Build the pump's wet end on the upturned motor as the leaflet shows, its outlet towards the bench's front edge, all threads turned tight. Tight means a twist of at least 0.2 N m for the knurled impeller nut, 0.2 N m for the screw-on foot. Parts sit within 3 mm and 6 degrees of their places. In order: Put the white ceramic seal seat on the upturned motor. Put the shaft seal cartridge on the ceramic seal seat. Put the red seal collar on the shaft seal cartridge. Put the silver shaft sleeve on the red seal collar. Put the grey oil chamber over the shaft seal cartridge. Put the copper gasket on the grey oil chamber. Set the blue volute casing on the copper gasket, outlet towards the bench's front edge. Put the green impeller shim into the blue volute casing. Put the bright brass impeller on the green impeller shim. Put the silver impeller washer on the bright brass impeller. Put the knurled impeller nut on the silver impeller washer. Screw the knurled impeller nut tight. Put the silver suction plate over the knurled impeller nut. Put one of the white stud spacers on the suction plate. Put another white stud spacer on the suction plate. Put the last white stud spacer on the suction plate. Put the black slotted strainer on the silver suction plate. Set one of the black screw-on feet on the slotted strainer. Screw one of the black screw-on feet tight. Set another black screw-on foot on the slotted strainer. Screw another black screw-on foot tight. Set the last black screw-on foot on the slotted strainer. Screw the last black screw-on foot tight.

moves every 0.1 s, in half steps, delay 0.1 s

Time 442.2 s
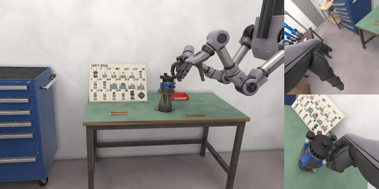C518 R565591662500600501452499588019t515530624i522564625m505564625r488542556l472539551e647583631 L558560509500600500600500505096t515512623i526395624m505394625r484394622l460398603e635570524

Rt502505499i500497499m500497499
R500500500500498500500t500502500i500499500m500499500r500499500
R500500500500492500500t500500499i500501500m500501500r500499500l500499500
R502500499500474500500
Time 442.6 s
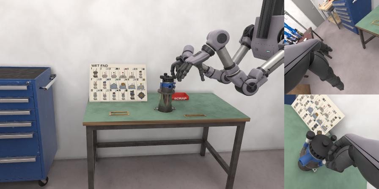C518 R565591662500600501452500588020t515529624i522564625m505565625r488543556l472540551e647583631 L558560509500600500600500505096t515512623i526395624m505394625r484394622l460398603e635570524

R502502499500452500500t500499500i500501500m500501500
R502502499498426501500i500501500m500501500
R501500502498406501500t500498501i500502500m500502500
R501500502500396500500t500498500
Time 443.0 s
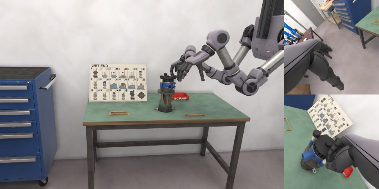C518 R565591661500600500427500569023t515528624i522566625m505566625r488542556l472539551e651585635 L558560509500600500600500505096t515512623i526395624m505394625r484394622l460398603e635570524

R501498502500396500500r500500502l500500501
R500498500498394501500i500501500r500499505l500499504
R503498501498394501500t500499500r500498506l500499505
R504500503497396499500r500498506l500499505
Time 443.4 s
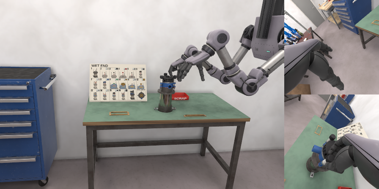C518 R565591661500600501400500501027t515526624i522568625m505568625r488542558l473539552e656587656 L558560509500600500600500505096t515512623i526395624m505394625r484394622l460398603e635570524

R503500501497394499500t500501500i500498500m500498500r500499506l500499505
R499498503497394499500t500505500i500495500m500495500
R499498503497398499500
R499498503496414500500t500501500i500499500m500499500
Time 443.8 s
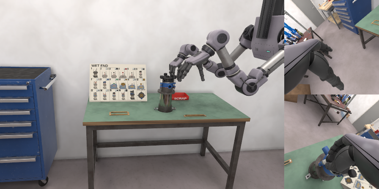C518 R566591662500600502433501426022t515528624i522565626m505565625r489540566l473537559e651577680 L558560509500600500600500505096t515512623i526395624m505394625r484394622l460398603e635570524

R501498502497438499500t500504499i500498499m500499499r500500499
R500500500497486499500t500508497i500496498m500497498r500500497l500500498
R500500500499534498500t500510497i500495498m500495498
R500500500500572500500r500500497l500500497
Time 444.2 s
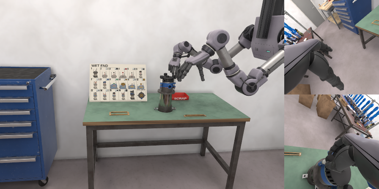C518 R566591662500600500459500409021t516529624i522564625m505565625r489540565l473537559e647574681 L558560509500600500600500505096t515512623i526395624m505394625r484394622l460398603e635570524

R499500498500596500500t500506499i500497500m500497499r500500497
R499500498500606500500t501507499m500496499l500500498
R499500498500604500500t501509498i500496499r500500497l500500498
R497500499501606502500t502510498i500495499m500495499r500501497l500500498
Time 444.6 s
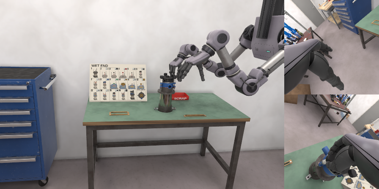C518 R566591662500600500410500456020t515529624i522564625m505565625r489540561l473537556e657583671 L558560509500600500600500505096t515512623i526395624m505394625r484394622l460398603e635570524

R497500499503606501500m500495498l500501498
R499500498502606499500t501511497m500494498r500501497l500501498
R499502498501608497500r500501498l500501498
R500502500503604496500
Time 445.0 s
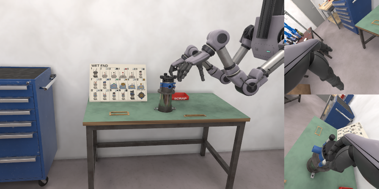C518 R565591662499600499402499521019t515529624i522563625m505564625r488541558l473538553e656588651 L558560509500600500600500505096t515512623i526395624m505394625r484394622l460398603e635570524

R499500498504602498500
R499500498504586498500i500495498r500501499l500501499
R500500500502566499500
R500500500501538497500
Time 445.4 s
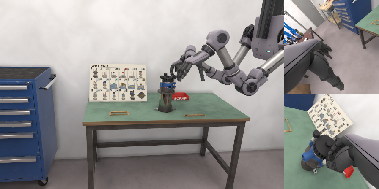C518 R565591662499600500438500579019t514530624i522564625m505565625r488542556l473539552e650584633 L558560509500600500600500505096t515512623i526395624m505394625r484394622l460398603e635570524

hold
hold
hold
R500500500500498500500t502508498i500496499m500495498l500501500
R500500500500494500500t501503500i500499500m500498500
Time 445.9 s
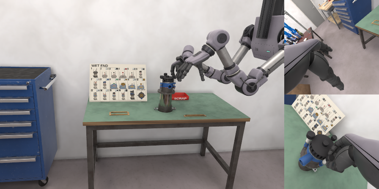C518 R565591662500600500452500588019t515530624i522564625m505565625r488543556l472539551e647583631 L558560509500600500600500505096t515512623i526395624m505394625r484394622l460398603e635570524

R502500499500474500500t500499500i500501500m500501500l500499500
R502500499500452500500l500499500
R503502501500426500500t499499500i500501500m500501500
R501500502500406500500i500501500m500501500
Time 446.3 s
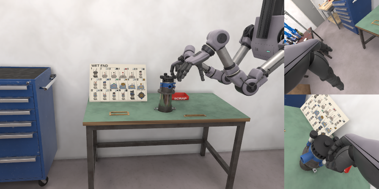C518 R565591661500600500433500574022t515528624i522566625m505566625r488543556l472539551e651585635 L558560509500600500600500505096t515512623i526395624m505394625r484394622l460398603e635570524

R501500502500396500500t500498500i500502500m500502500
R503500501498396501500
R502498499498392501500i500501500
R503498501498394501500r500500501
